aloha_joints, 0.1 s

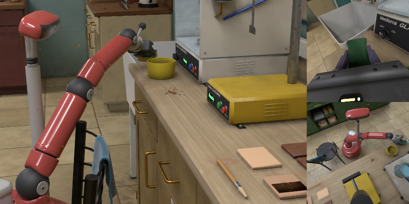R joints -85 37 12 34 3 48 -16, 30 765 950, -17 87 -46, 97 23 6, 51. Torso joints 186. Camera 1320 -1102 1436, -53 79 -30, 83 56 -1
[-1.480, 0.642, 0.218, 0.590, 0.048, 0.839, -0.271, 0.46, 0.186]

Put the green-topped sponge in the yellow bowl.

[-1.420, 0.598, 0.243, 0.567, 0.089, 0.903, -0.267, 0.45, 0.186]
